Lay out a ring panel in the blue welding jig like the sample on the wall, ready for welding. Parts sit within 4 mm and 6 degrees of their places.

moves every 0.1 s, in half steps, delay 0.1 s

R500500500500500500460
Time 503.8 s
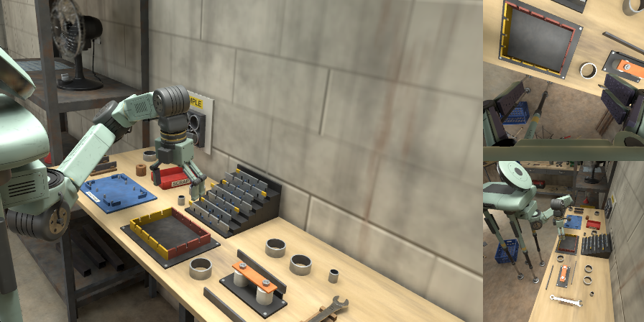C522 R464622495506600506587497451120e407596555

R510506497502510499460
R526512495502524499460
R540518493504532499460
R543520490505536496460
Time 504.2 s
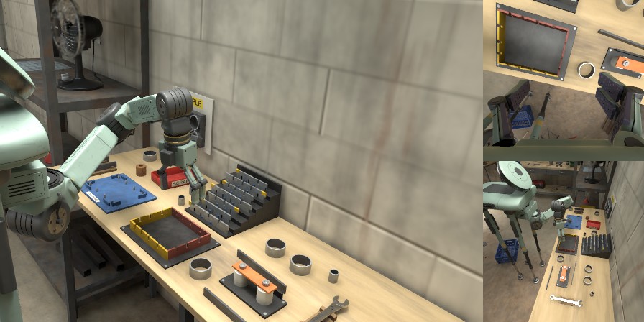C522 R468624494508600506581498441102e409597555

R543520490505536496460
R541518492503536498460
R544520492502538496460
R544520489504538495460e518508494
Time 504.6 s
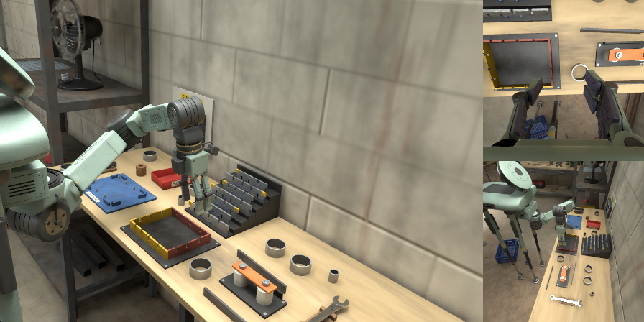C522 R477628492511599507562499422065e417601553

R543518490504538495460e510498493
R543518490504536495465
R542520493501536494500
R544520492501536494500
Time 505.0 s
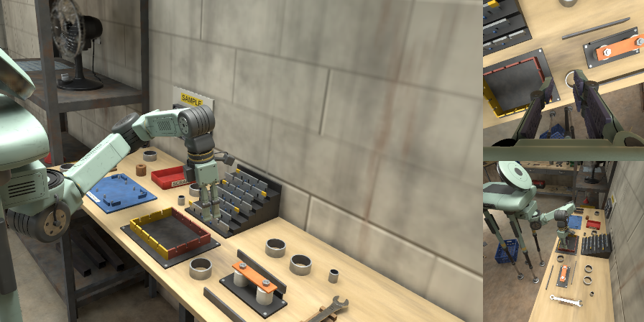C522 R487632490516599506538499408029e422603551

R543518490502538493500
R542518489502538493500
R543520490501538494500
R544520492501536494500
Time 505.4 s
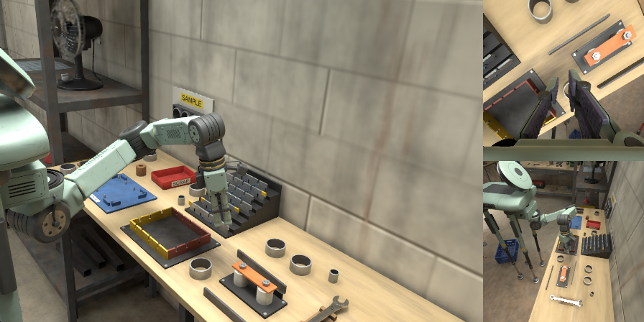C522 R496636488521598501510499401016e427608551

R543520490501536494500
R543520490499538496500
R541520492498538494500
R541520492498536494500
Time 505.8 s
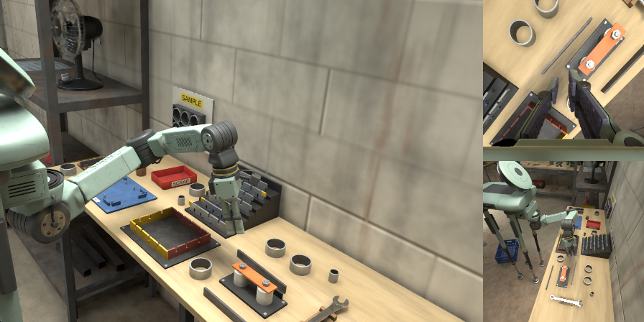C522 R506641486523597495482499402016e432614549

R540522490500536493500
R539526488500536493500
R538526491499536496500
R538528491498538497500
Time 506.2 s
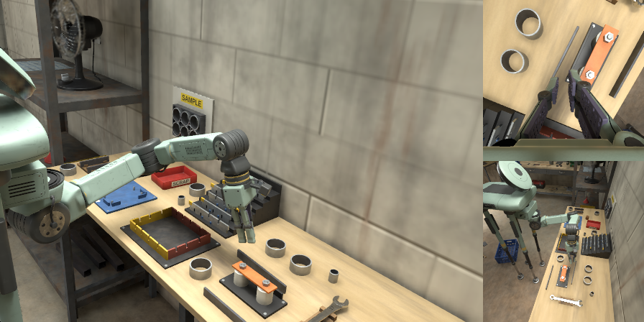C522 R514646484525596487457500410017e436620548

R534532492496536495500
R528536494498536494500
R524540495498538494500
R516542495496536495500e509544498
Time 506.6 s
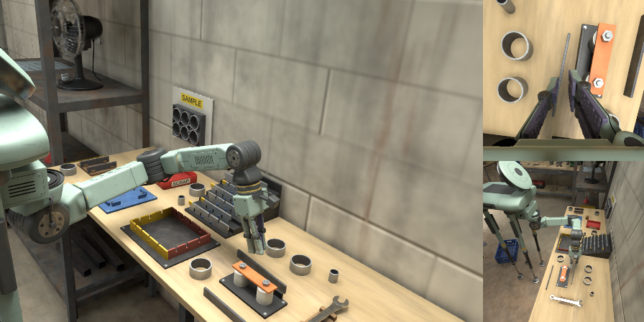C522 R521653482523595479433500425016e440627547

R509534498498526497500
R504516499499512498500
hold
hold
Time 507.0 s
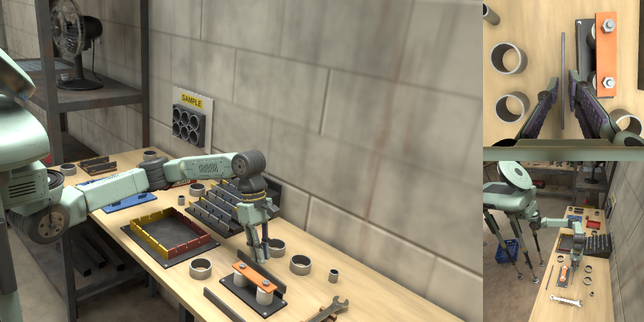C522 R523659482521594474422500437016e441634546

R498502501500500500500
R500514500
R502528499
R502534499
R503532500
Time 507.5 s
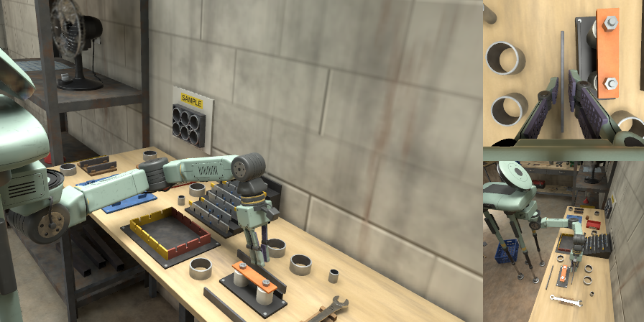C522 R523662482521594474422500437017e441635547

R503526500
R502520499
R500510500
R500502500
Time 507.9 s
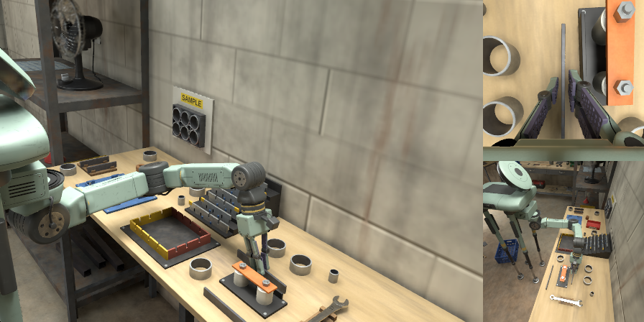C522 R523668482521594474422500437016e440638547

hold
R500500500499500498483
hold
hold
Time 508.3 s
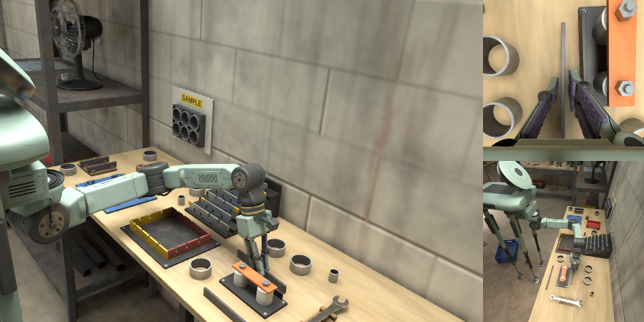C522 R523668482522594474422500437016e440639547

hold
hold
hold
hold
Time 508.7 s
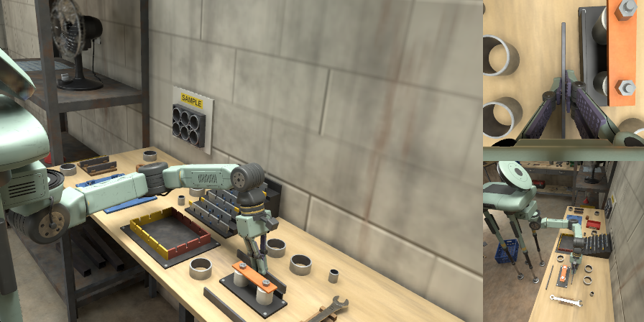C522 R523668482522594473422500437006e440639548

hold
R500476500500496500500
R500450500500490500500
R496430505500478500500
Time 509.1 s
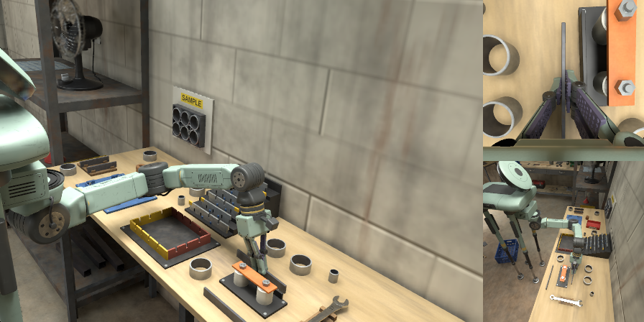C522 R523667482522594474423500436006e440638547

R490426510501468502500
R480426520500462500500
R472432529500462500500e476464515
R463446540500462500500
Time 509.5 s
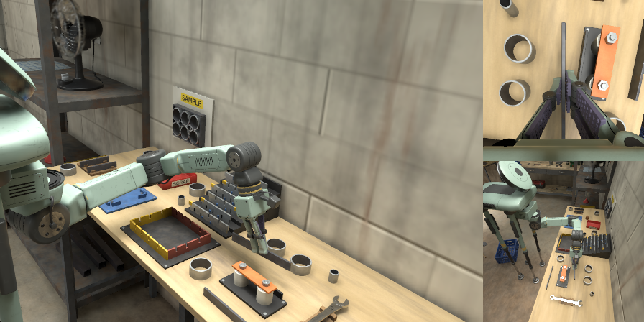C522 R521651484527594479439500421006e438628548

R456460548500462500500
R450474553500462500500
R446484555498462501500
R445494556500462503500
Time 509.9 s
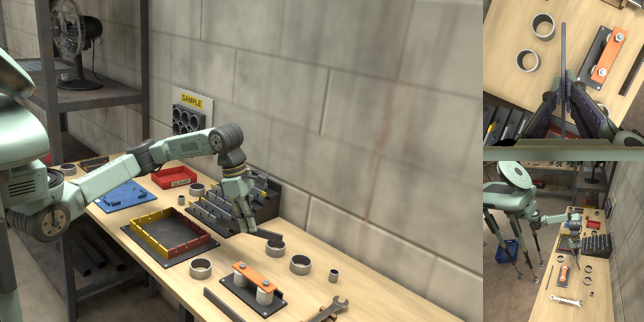C522 R512642494532594488463500407006e429623554

R445498556500462503500
R445498556500462500500
R445498556500462500500
R445500556501462502500
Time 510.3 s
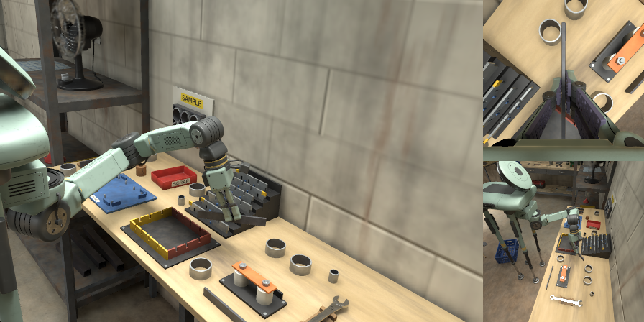C522 R501642506534594497491500400006e416621561

R445500556501462502500e426470518
R445498556500462500500e422466513
R445498556498462501500
R445500556498462501500
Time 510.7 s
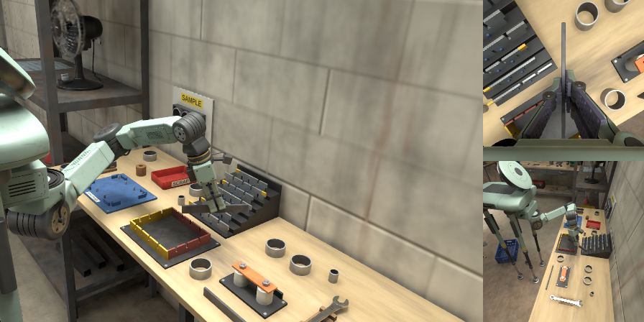C522 R488642518534594507520500402006e400616565

R445500556501462502500
R444498555501462502500
R445496554500462500500
R446498555500464500500e428472494
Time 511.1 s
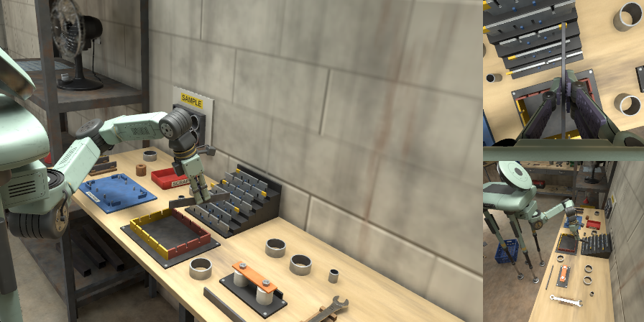C522 R476642530530594516547500412006e386615567

R445500556501462502500e426464488
R442498556500462503500e432476489
R445498556500462500500
R445498556500462500500
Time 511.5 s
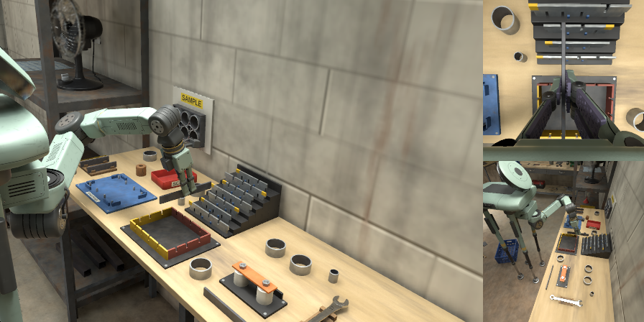C522 R464642542524594524570500429006e371610565

R444500555501462502500
R444498555501462502500
R445498556500462500500
R443498558500460500500
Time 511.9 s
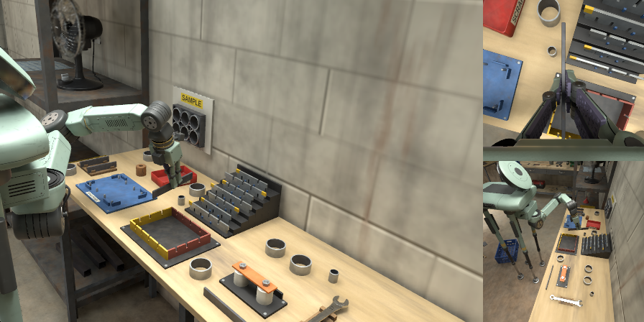C522 R452642555517594530587500451006e359609563

R444498555500462500500
R444498555501462502500e463502488
R444500555501462502500e465500486
R444500555500462500500e466498485
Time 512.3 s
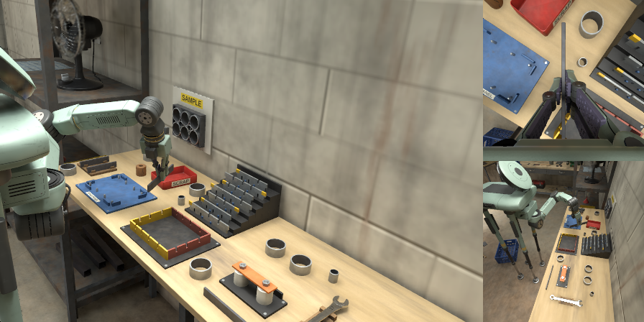C522 R440642567508594533598500478006e350609560

R445498554500462500500
R444498555500462500500
R444498555501462502500
R445502554501462502500
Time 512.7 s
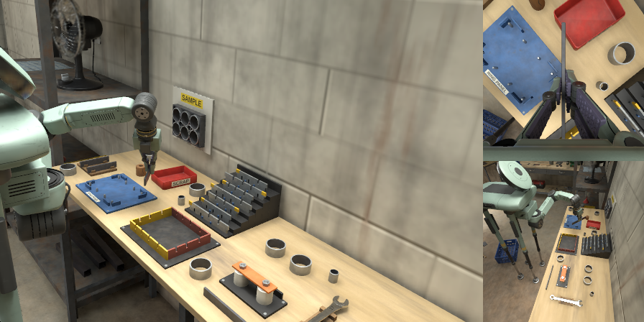C522 R428642579498594533600500507006e342608557

R445506554500462500500
R445514554500462500500
R450524550501462502500e483480480
R455542544501460502500e485482484
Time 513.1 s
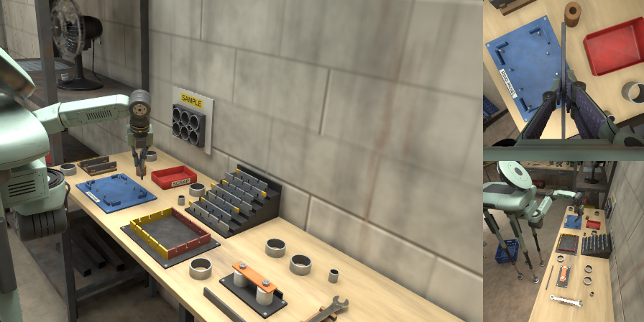C522 R416644591489594531594500534006e337608554

R467552532502464499500e492502496
R477564522502464499500
R487564512500466500500
R495540504500478500500
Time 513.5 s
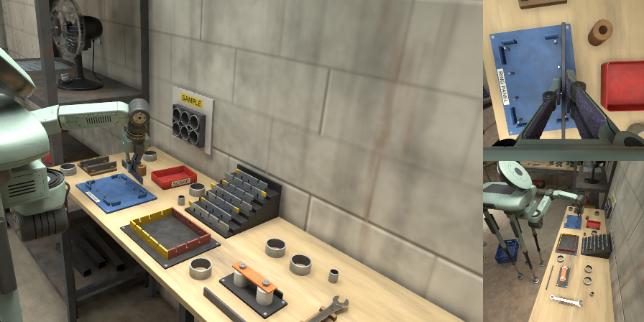C522 R408655598480594527580500560006e336607553

hold
hold
hold
R501504502
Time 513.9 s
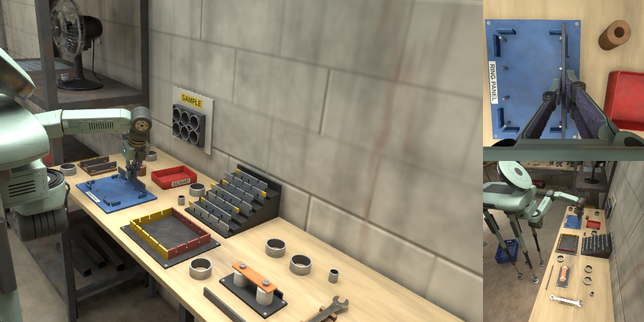C522 R407660599477594525574500567006e336609554

R501512502
R501516502
R502516499
R500514500
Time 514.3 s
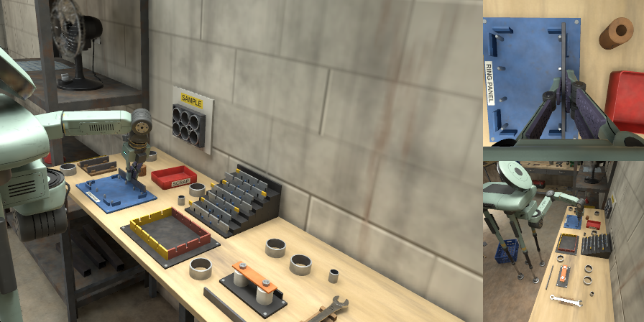C522 R408663599477594525574500567006e336610554

R500514500
R500512500
R502506499
hold
